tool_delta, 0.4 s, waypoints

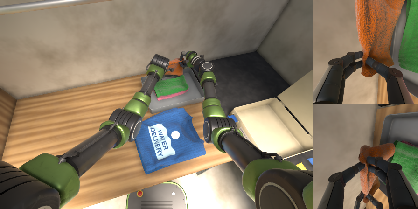R 158 667 754, -34 68 65, 31 74 -60, 2, tips 0 -10 143, 12 10 144, -12 9 144. L 4 676 712, -7 49 87, 4 87 -49, 3, tips 0 8 142, 12 -14 146, -12 -10 145. Base. Head 0 57. Camera 860, 0 84 54, 100 0 0

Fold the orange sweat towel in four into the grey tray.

R493548496491500500498t500516492i500488495m500488495 L506547485483501501497t500486493i500517493m500512494 B500500500
